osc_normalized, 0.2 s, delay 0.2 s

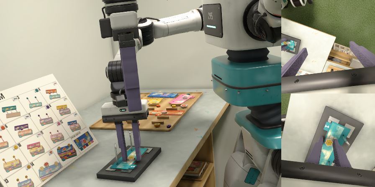R 442 103 35, -2 0 -100, 97 -23 -1, 30. L 426 397 290, 0 0 -100, 0 100 0, 128. Base. Camera 447 1102 462, -5 -97 -23, -99 8 -11

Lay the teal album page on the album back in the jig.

[-0.003, -0.001, 0.162, 0.000, 0.000, 0.000, 0.52, 0.000, 0.000, 0.000, 0.000, 0.000, 0.000, -1.00, 0.000, 0.000, 0.000]
